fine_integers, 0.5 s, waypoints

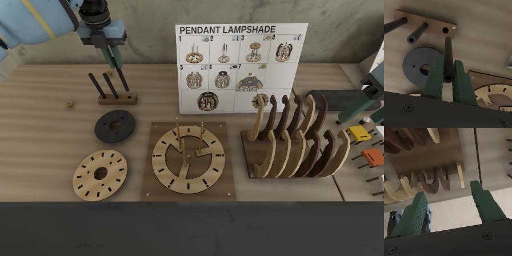R 390 -356 249, 0 0 -100, 0 -100 0, 60. L 646 243 191, -1 1 -100, 1 -100 -1, 13. Base. Head 0 57. Camera 178 0 531, 54 0 -84, 0 -100 0
39038,-35620,24882,-31367,25,-18,6008,64600,24325,19104,-31341,-156,92,1309,0,0,0,-7,9950

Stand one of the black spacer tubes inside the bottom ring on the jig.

38983,-35668,24897,-31366,25,-24,6008,52210,10330,27746,-31378,-136,154,0,8,1,1,-10,9948
